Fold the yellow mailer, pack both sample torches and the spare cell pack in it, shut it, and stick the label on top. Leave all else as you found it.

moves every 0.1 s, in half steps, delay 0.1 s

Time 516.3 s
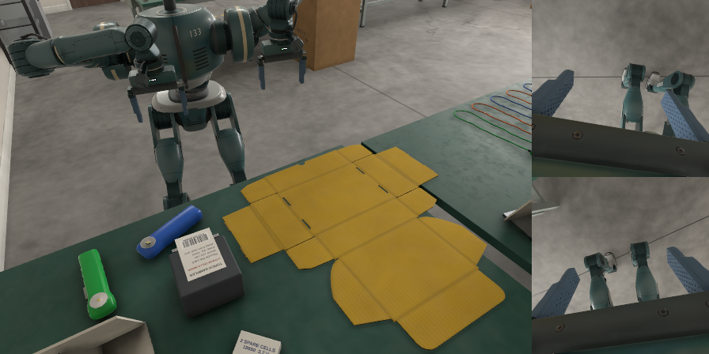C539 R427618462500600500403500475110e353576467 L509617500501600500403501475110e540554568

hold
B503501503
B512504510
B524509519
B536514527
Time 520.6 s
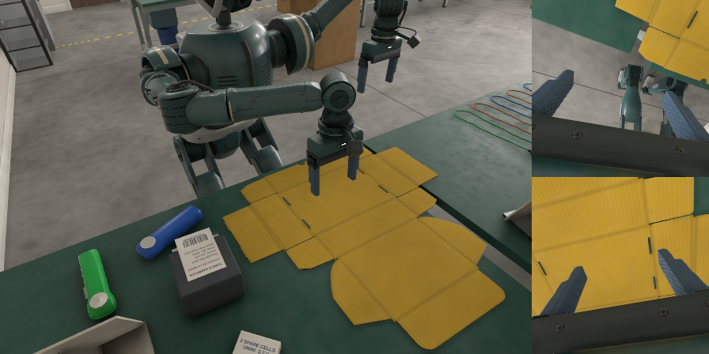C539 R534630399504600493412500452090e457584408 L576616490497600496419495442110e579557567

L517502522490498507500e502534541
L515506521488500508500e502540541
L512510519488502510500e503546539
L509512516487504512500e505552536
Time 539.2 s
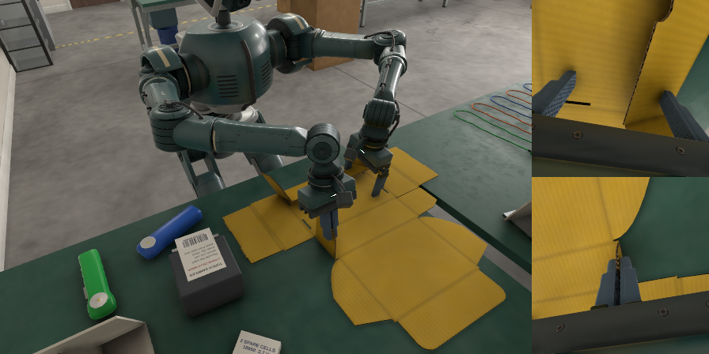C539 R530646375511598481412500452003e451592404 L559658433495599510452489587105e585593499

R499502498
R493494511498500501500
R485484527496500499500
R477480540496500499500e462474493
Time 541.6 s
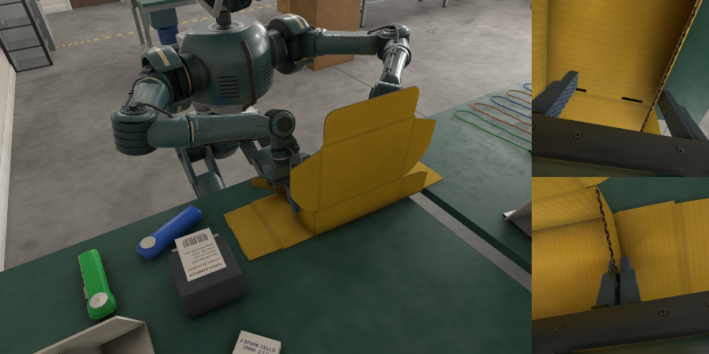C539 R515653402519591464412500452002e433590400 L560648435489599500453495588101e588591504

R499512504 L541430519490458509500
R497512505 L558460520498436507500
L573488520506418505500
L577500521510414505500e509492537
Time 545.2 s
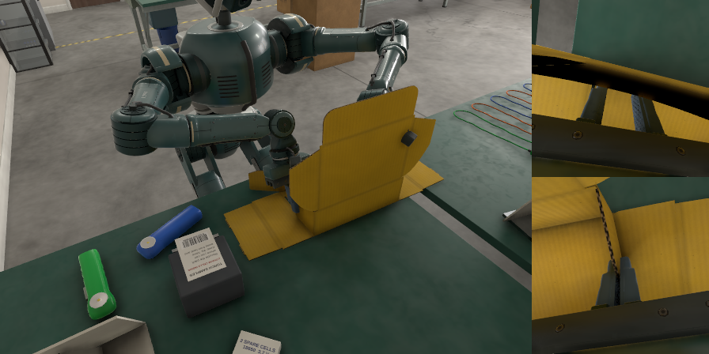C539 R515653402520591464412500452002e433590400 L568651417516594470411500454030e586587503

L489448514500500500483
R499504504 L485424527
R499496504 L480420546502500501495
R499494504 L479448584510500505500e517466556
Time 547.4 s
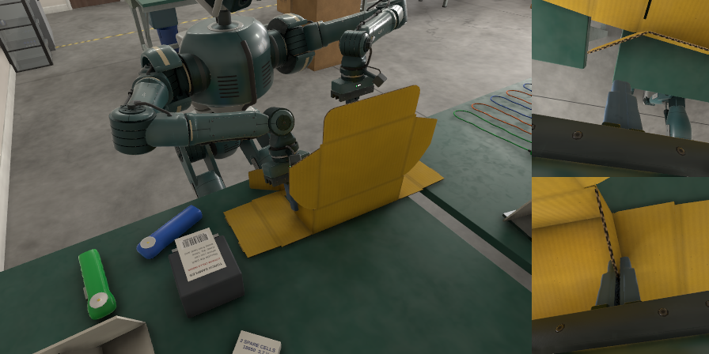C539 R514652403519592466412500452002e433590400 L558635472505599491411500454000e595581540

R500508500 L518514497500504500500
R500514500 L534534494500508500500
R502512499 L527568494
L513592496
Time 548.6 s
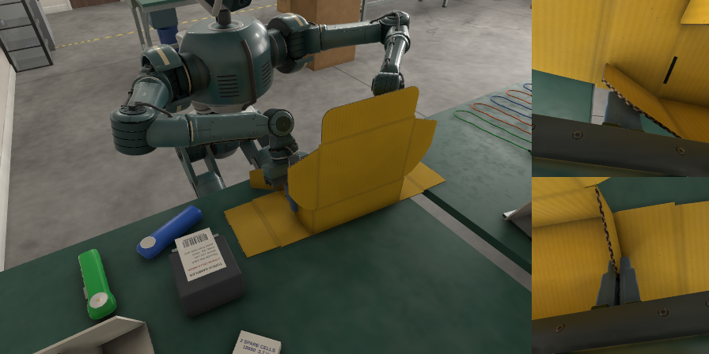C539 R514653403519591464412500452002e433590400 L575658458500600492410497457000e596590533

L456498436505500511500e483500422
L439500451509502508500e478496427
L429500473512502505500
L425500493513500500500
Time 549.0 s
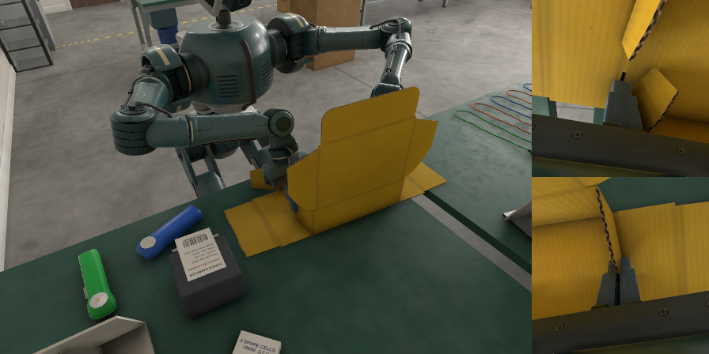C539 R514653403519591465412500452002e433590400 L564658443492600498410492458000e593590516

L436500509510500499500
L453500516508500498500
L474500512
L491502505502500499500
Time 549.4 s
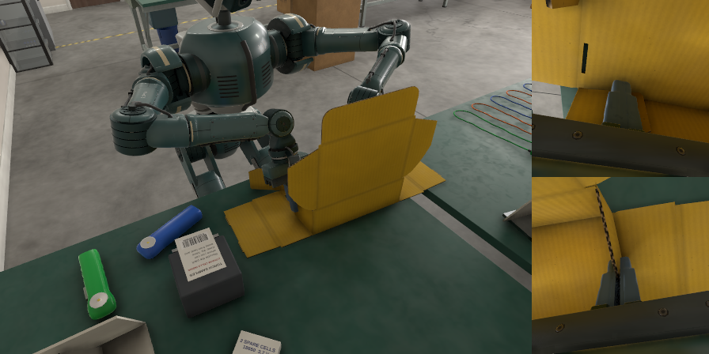C539 R514653403519592465412500452002e433590400 L552657445493600505410496457000e589589508

L499502502
L501496502
L502474499
L507446494499500496500
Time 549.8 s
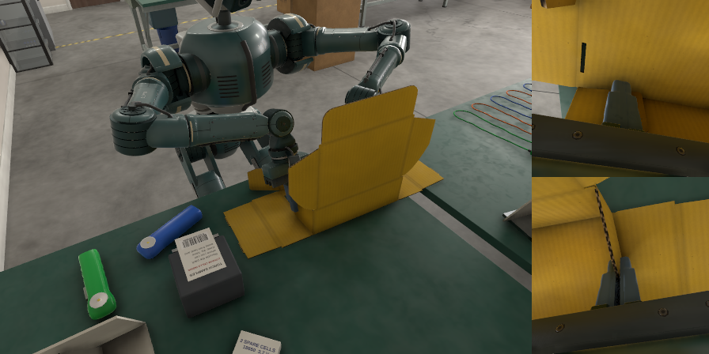C539 R514653403519592465412500452002e433590400 L551657445493600505410496457000e589589508

L510418491500500494500e493456504
L519402492500500494500e492450509
L558422497496500495500e504468528
L599458502495500497500e515490543
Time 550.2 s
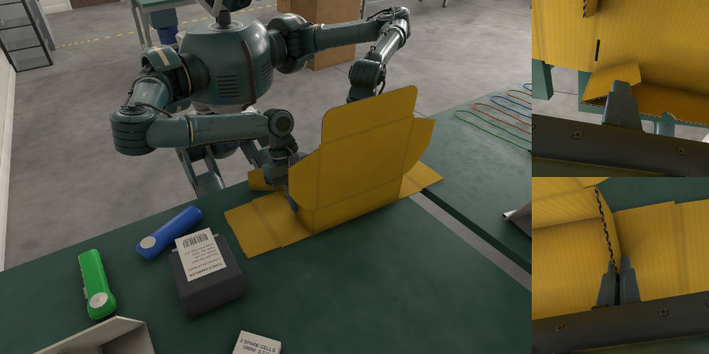C539 R514653403519592465412500452002e433590400 L553640444497600505410499457000e588581509

L625482504495500497500e519502549
L631496507496500495500
L631510513498500494500
L630524517500500494500
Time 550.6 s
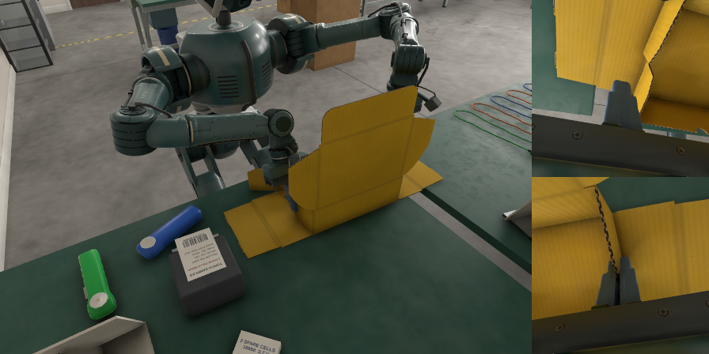C539 R514653403519592465412500452002e433590400 L582635446500600501410500457000e592580519

L627530518502500491500e510518518
L615534520502500491500e507516510
L588528515502500493500e504512505
L559520509e502510499
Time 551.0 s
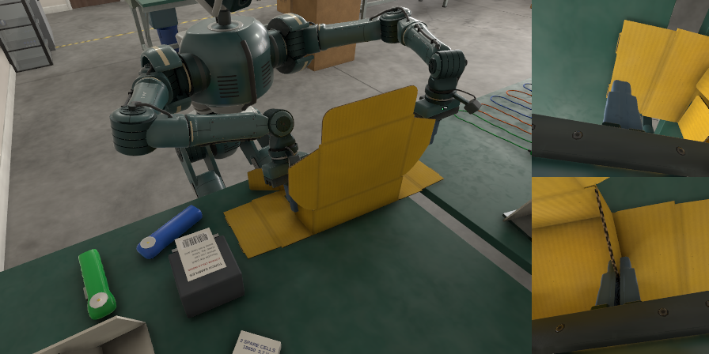C539 R514653403519592465412500452002e433590400 L608641450505600502410505457000e594585523

L528508504e501504498
L509504502501500498500
L502502499
hold
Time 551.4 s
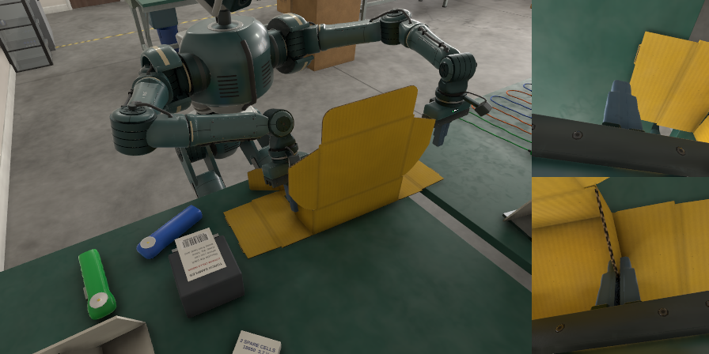C539 R514653403519592465412500452002e433590400 L613643451506600503410507457000e594586523

hold
hold
L499500498
hold
L499502498
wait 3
R500520500 L500524500
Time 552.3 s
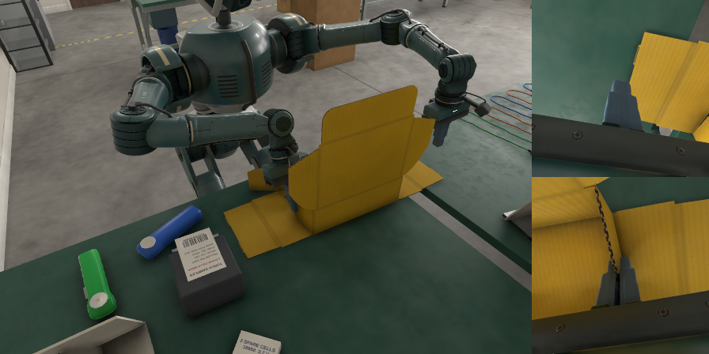C539 R514653403519592465412500452002e433590400 L613643451506600503410507457000e594586523

R500530500 L501548502501500498500
R500532500 L501566504501500496500
R500530500 L501570502501500496500
L498558499
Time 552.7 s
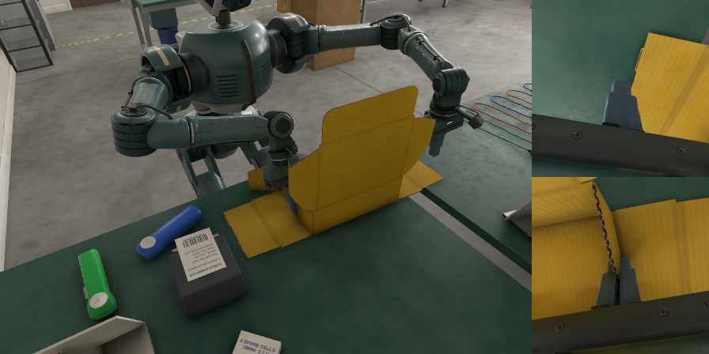C539 R514655403520591464412500452002e433591400 L613653452509600504410509457000e595590523

L494540495502500499500
L487522491e497500490
L483508491
L484502490
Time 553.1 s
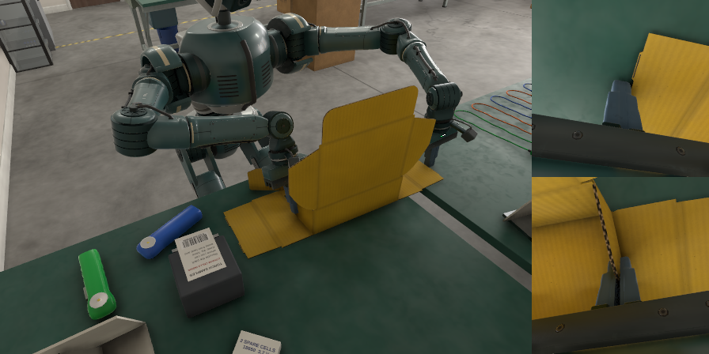C539 R514655403520591464412500452002e433591400 L612660452510599504410511457000e595593522

L489496493
L489488493
L489480493499500502500
L487478491
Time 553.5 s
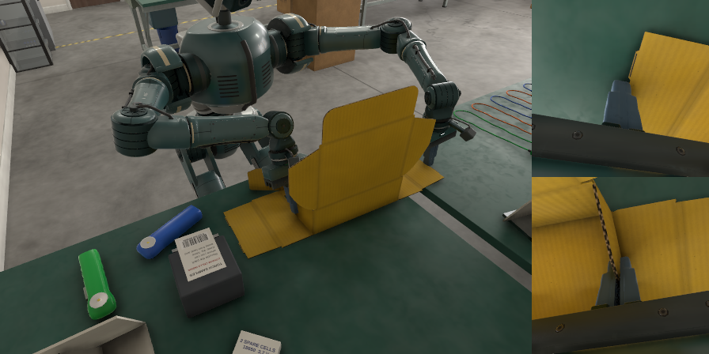C539 R514655403520591464412500452002e433591400 L611659451511599505411512457000e595592521

L485476492
L484478490
L484478490
L483480491
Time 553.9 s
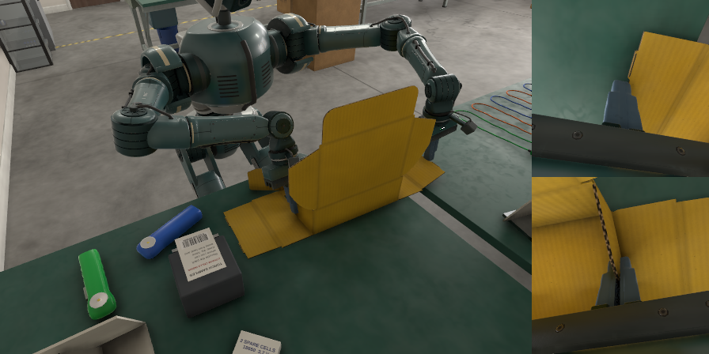C539 R514655403520591464412500452002e433591400 L610654451511599505411512457000e594590521

L482480489
L480482487
L478482488
L480488489
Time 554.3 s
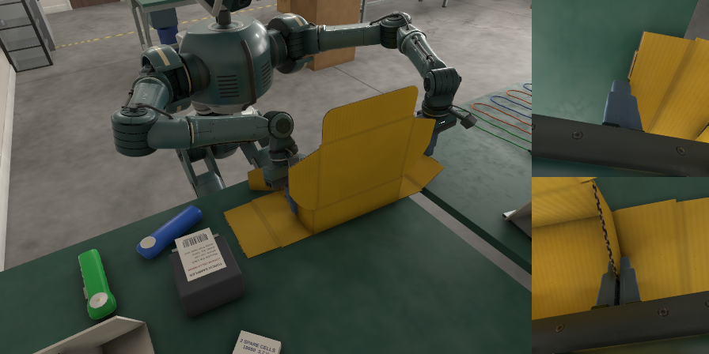C539 R514655403520591464412500452002e433591400 L607649449511599505411512457000e594588521

R499520498 L484496490498500507500
R499514498 L478498488490500522500
R499506498 L468500483482500539500
L458506477476502551500e508524520
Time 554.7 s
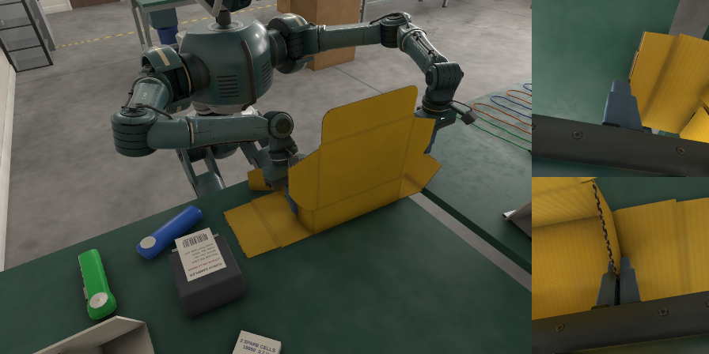C539 R514655403520591464412500452002e433591400 L605646448505600502410505456000e594588522

R502504499 L453512475475502556500
L463520482478500546500
L475532487484500532500
L485542492491500517500
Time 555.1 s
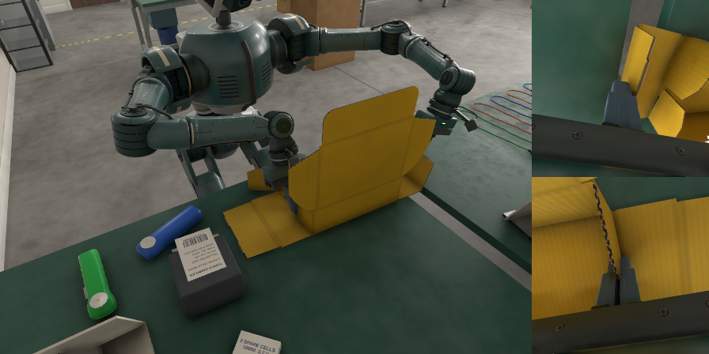C539 R514654403519592465412500452002e433591400 L596649444469594485415466459000e596594525

L493544496
L493532496
L488516493
L483494493
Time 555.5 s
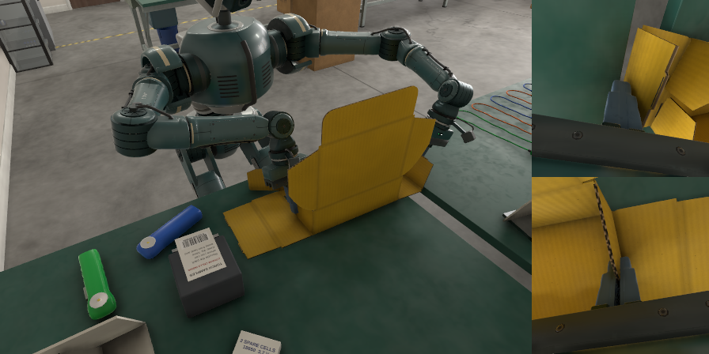C539 R514654403519592465412500453002e433591400 L595656443463591481418458461000e596599526

L483476493502500499500
L479464492503500497500
L474460491503502495500e497470490
L472462492504502493500e496472495
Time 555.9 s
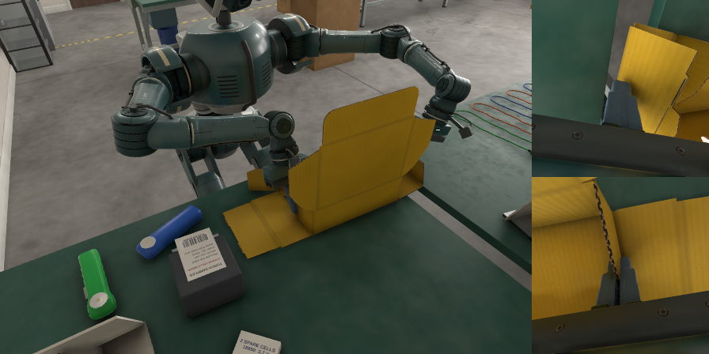C539 R514654403519592465412500452002e433591400 L592652442464592482418460460000e596597525

L472470496504500493500e498480499
R500508500 L480482498
hold
hold
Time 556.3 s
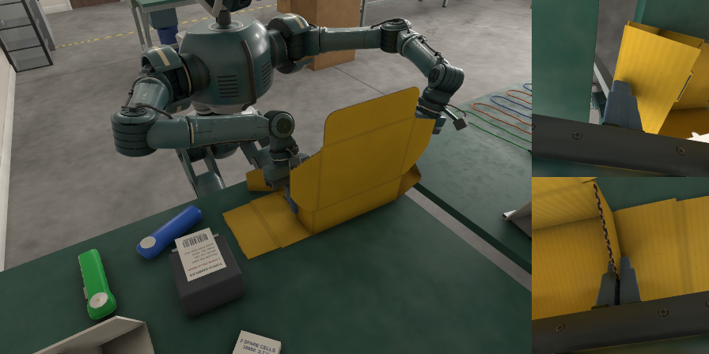C539 R514654403519592465412500452002e433591400 L587646441468594484416465459000e595593524

L482490497486500494515
L472484496471498488531
L469484495466498485500
L470488490467500487540
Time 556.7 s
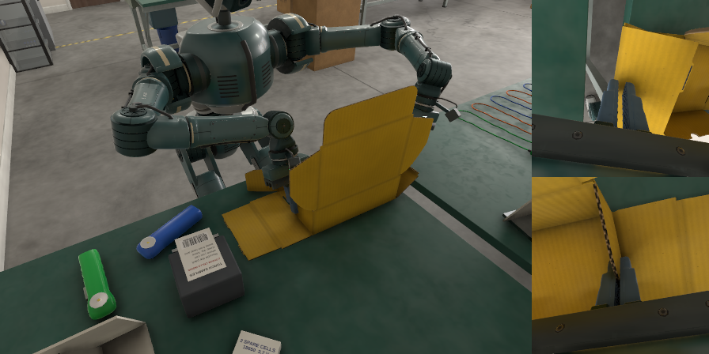C539 R514654403519591464412500452002e433591400 L584643441475592471414465463012e596592530

L471494488468502491500
R500506500 L469500486471502494533
R500502500 L456508486479504498500
R500496500 L444514488485504500516
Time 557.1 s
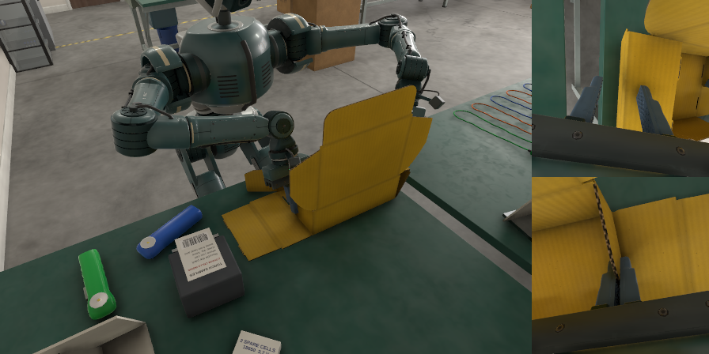C539 R514654403519591464412500452002e433591400 L578641437481585450411463472049e597594539

L442518488e500500485
L444518488501500496493e498488473
L461528489509492481500
L485536492519484465477
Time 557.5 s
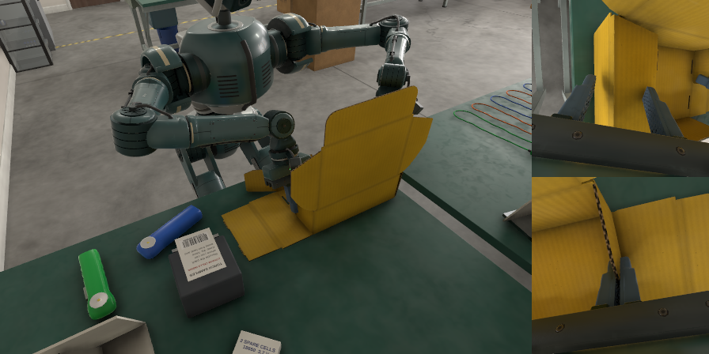C539 R514654403519592466412500452002e433591400 L567643435481582447411463474060e597594536

L503534495520482461500
L512532498517482466490
L513530502513486475490
L516520506511490480464
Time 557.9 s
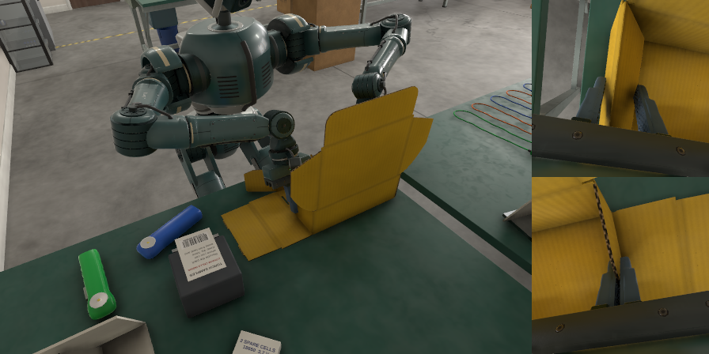C539 R514654403519592466412500452002e433591400 L567651434512590458409492458033e595589524

L517518507
L514522506503498497500
L509528503
L502532499
